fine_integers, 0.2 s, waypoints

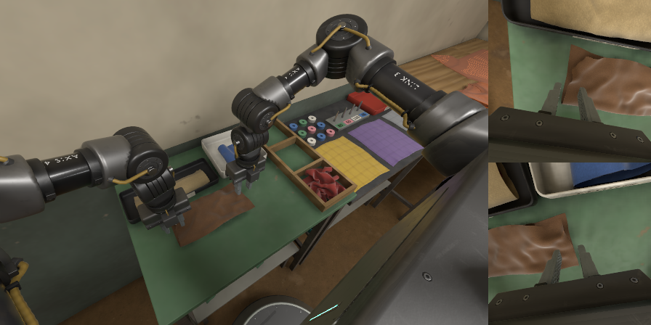R 476 -92 46, -1 5 -100, -3 -100 -5, 31. L 488 139 41, 0 -3 -100, -10 -99 3, 32. Base. Camera 161 175 615, 52 -43 -74, -60 -80 5
47582,-9172,4602,-30948,484,97,3133,48759,13948,4098,31034,-1599,34,3151,0,0,0

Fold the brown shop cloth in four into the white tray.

47508,-8753,4307,-30940,472,87,3133,48554,13975,3995,30938,-1097,-87,3151,0,1,0
